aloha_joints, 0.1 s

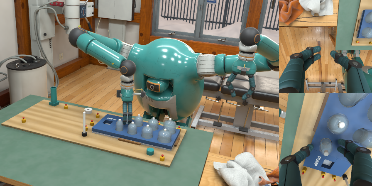R joints 137 53 -98 114 106 -71 55, 438 -45 56, 0 1 -100, 87 50 1, 64, tips 0 -41 146, 12 40 146, -12 40 146. L joints 140 115 -78 113 -65 113 -57, 372 418 243, 1 0 -100, 0 -100 0, 24, tips 0 21 146, 12 -20 147, -12 -20 147. Torso joints 338. Base. Camera 1638 483 690, -87 -34 -36, -39 92 6
[2.441, 1.998, -1.366, 1.967, -1.134, 1.968, -0.992, 0.19, 0.000, 0.021, 0.146, 0.012, -0.020, 0.147, -0.012, -0.020, 0.147, 2.400, 0.925, -1.714, 1.986, 1.848, -1.236, 0.956, 0.50, 0.000, -0.041, 0.146, 0.012, 0.040, 0.146, -0.012, 0.040, 0.146, 0.338, 0.000, 0.000, 0.000]

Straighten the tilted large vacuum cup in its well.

[2.441, 1.999, -1.366, 1.967, -1.134, 1.968, -0.993, 0.20, 0.000, 0.021, 0.146, 0.012, -0.020, 0.147, -0.012, -0.020, 0.147, 2.411, 0.925, -1.704, 1.985, 1.857, -1.246, 0.954, 0.51, 0.000, -0.040, 0.146, 0.012, 0.040, 0.146, -0.012, 0.040, 0.147, 0.338, 0.000, 0.000, 0.000]
